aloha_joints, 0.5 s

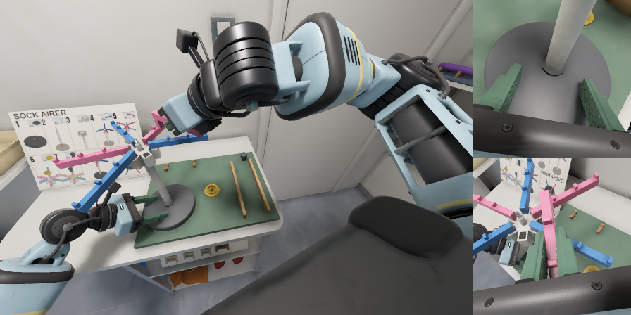R joints 128 39 -80 125 -117 69 62, 501 -45 353, 69 44 -58, 54 -84 0, 11. L joints 55 30 -34 101 -105 64 -39, 529 77 61, 24 -78 -58, -96 -29 0, 70. Torso joints 431. Base. Head -26 43. Camera 175 -36 527, 66 -32 -68, -43 -90 0
[0.953, 0.520, -0.591, 1.759, -1.832, 1.118, -0.674, 0.64, 2.229, 0.675, -1.394, 2.185, -2.036, 1.206, 1.076, 0.10, 0.431, 0.000, 0.000, 0.000, -0.446, 0.746]

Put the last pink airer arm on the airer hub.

[0.958, 0.520, -0.590, 1.765, -1.834, 1.121, -0.667, 0.64, 2.261, 0.436, -1.451, 2.261, -2.183, 1.455, 1.472, 0.00, 0.429, 0.000, 0.000, 0.000, -0.446, 0.746]
